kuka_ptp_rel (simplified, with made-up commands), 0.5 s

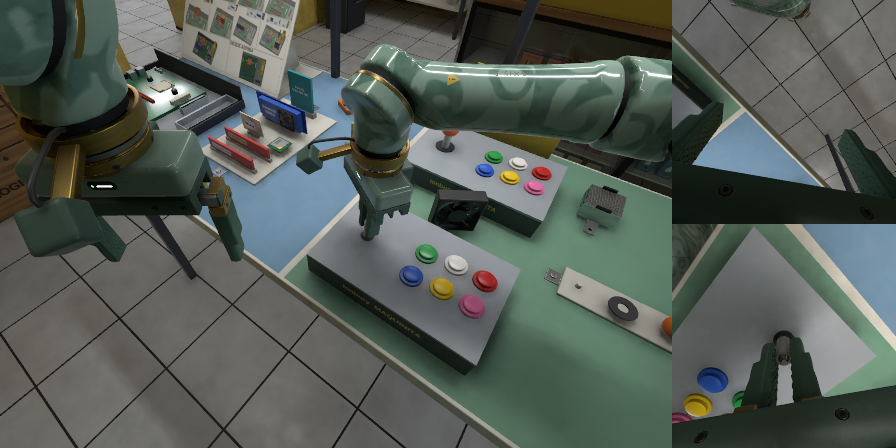R joints 100 20 -95 97 -122 102 -65, 479 -50 80, 0 0 -100, 94 34 0, 13. L joints 131 45 -103 132 144 -100 114, 350 160 201, 0 0 -100, 0 100 0, 110. Torso joints 284. Base. Camera 165 0 464, 63 0 -77, 0 -100 0

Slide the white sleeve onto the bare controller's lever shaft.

R: PTP_REL {A1 -0.26, A2 -0.06, A3 -0.12, A4 -0.07, A5 -0.11, A6 -0.21, A7 0.12}
R: GRIP(30.0)
